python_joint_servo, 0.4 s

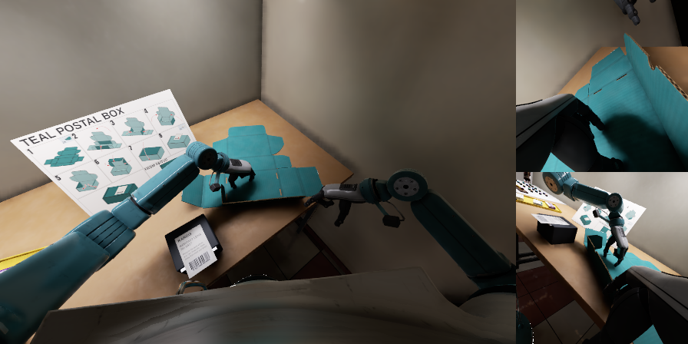R joints -8 45 0 124 76 -71 -21, 311 -225 914, -20 24 -95, 66 75 5, 60, tips 15 -4 124, 15 98 126, 6 43 74. L joints 44 17 -53 82 54 -61 -25, 483 15 858, 0 0 -100, -38 92 0, 33, tips 15 -13 125, 15 -80 125, 6 -44 74. Torso joints 368. Base. Head -6 54. Camera 121 -7 1415, 59 -6 -81, -10 -99 0
right.servo_j([-0.142, 0.790, -0.008, 2.163, 1.329, -1.233, -0.368])
right.gripper.move(0.060)
right.move_thumb(0.015, -0.004, 0.124)
right.move_index(0.015, 0.098, 0.126)
right.move_middle(0.006, 0.043, 0.074)
left.servo_j([0.763, 0.288, -0.922, 1.424, 0.948, -1.070, -0.436])
left.gripper.move(0.033)
left.move_thumb(0.015, -0.013, 0.125)
left.move_index(0.015, -0.080, 0.125)
left.move_middle(0.006, -0.044, 0.074)
torso.move(0.368)
base.move(0.000, 0.000, 0.000)
head.move(-0.101, 0.941)

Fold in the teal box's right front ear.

right.servo_j([-0.136, 0.789, -0.011, 2.159, 1.329, -1.236, -0.367])
right.move_middle(0.006, 0.043, 0.073)
left.servo_j([0.754, 0.276, -0.926, 1.379, 0.952, -1.038, -0.468])
left.move_thumb(0.015, -0.014, 0.124)
